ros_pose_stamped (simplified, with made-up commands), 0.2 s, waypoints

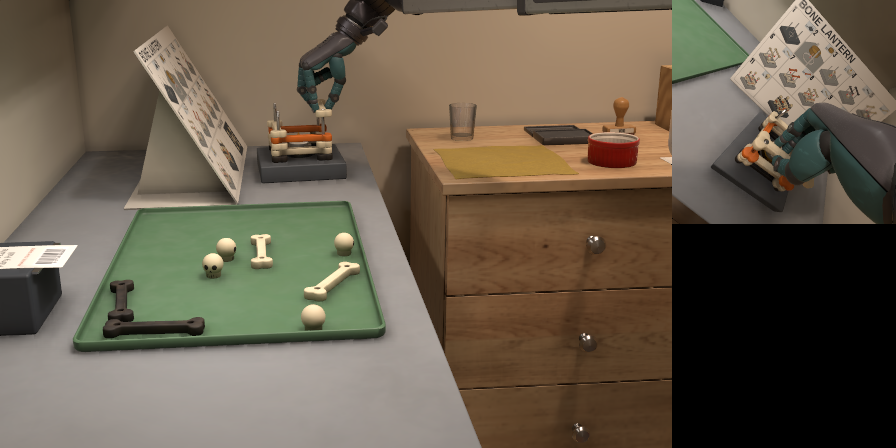R 775 -251 131, 1 0 -100, 83 55 1, 9, tips 14 35 122, 23 60 122, 6 59 123, -8 29 64, -17 31 56. Base. Camera 110 1231 431, 38 -87 -31, -92 -39 -2
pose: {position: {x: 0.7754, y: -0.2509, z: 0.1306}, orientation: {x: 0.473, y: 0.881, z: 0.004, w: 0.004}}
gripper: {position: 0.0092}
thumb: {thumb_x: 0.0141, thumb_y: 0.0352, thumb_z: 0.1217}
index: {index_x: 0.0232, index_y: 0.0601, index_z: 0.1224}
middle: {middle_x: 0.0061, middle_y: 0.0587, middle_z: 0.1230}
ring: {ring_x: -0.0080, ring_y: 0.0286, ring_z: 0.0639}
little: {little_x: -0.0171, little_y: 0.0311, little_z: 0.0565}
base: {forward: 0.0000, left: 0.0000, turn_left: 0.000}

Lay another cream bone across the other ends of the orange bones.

pose: {position: {x: 0.7762, y: -0.2516, z: 0.0947}, orientation: {x: 0.473, y: 0.881, z: 0.004, w: 0.004}}
gripper: {position: 0.0111}
thumb: {thumb_x: 0.0141, thumb_y: 0.0341, thumb_z: 0.1218}
index: {index_x: 0.0232, index_y: 0.0611, index_z: 0.1224}
middle: {middle_x: 0.0061, middle_y: 0.0597, middle_z: 0.1230}
ring: {ring_x: -0.0090, ring_y: 0.0286, ring_z: 0.0640}
little: {little_x: -0.0181, little_y: 0.0311, little_z: 0.0565}
base: {forward: 0.0004, left: -0.0003, turn_left: 0.001}
